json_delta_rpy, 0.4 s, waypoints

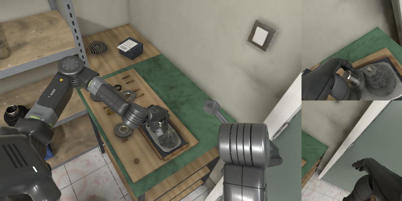R 580 -110 347, 0 0 -100, 100 0 0, 96, tips 15 -12 123, 21 106 124, 4 106 125, -13 107 122, -28 104 102. L 540 238 74, 13 4 -99, -92 -36 -14, 57, tips 15 -10 125, 24 -81 125, 6 -83 125, -10 -42 56, -22 -42 51. Base. Camera 259 -204 842, 30 58 -76, 89 -45 2

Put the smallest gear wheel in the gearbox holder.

{"right": {"position": {"x": 0.0, "y": -0.1, "z": -0.3}}, "left": {"position": {"x": 0.4, "y": 0.4, "z": -8.2}, "rotation": {"roll": 0.0, "pitch": -0.1, "yaw": 0.0}, "grip": 0.44, "thumb": {"thumb_x": 1.0, "thumb_y": -21.3, "thumb_z": -2.6}, "index": {"index_x": -1.6, "index_y": 10.1, "index_z": -1.3}, "middle": {"middle_x": 0.4, "middle_y": 12.3, "middle_z": -3.3}, "ring": {"ring_x": -0.1, "ring_y": -0.2, "ring_z": -0.1}, "little": {"little_x": 0.6, "little_y": 0.8, "little_z": 0.5}}}
